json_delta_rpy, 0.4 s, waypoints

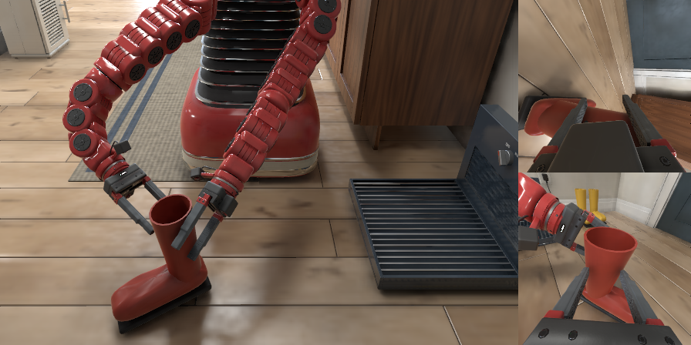R 684 -177 212, 53 72 -46, 80 -59 0, 58. L 753 -117 194, 70 -50 -52, 46 -25 85, 67. Camera 1367 28 797, -83 0 -56, 0 100 0

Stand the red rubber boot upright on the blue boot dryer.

{"right": {"position": {"x": 2.9, "y": 8.3, "z": 2.9}, "rotation": {"roll": -0.2, "pitch": 0.2, "yaw": -0.2}, "grip": 0.71}, "left": {"position": {"x": -0.9, "y": -0.5, "z": 10.9}, "rotation": {"roll": -0.6, "pitch": -0.1, "yaw": -1.3}, "grip": 0.82}}
